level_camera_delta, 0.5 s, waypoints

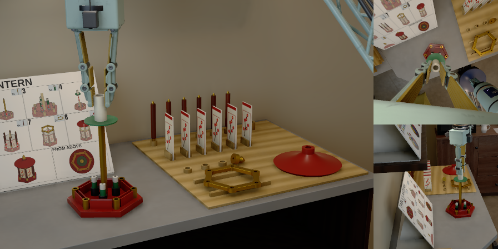R -207 395 1411, 0 100 0, 100 0 -8, 26. Camera 675, 0 31 95, 100 0 0

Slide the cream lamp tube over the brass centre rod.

R500510501500500500474
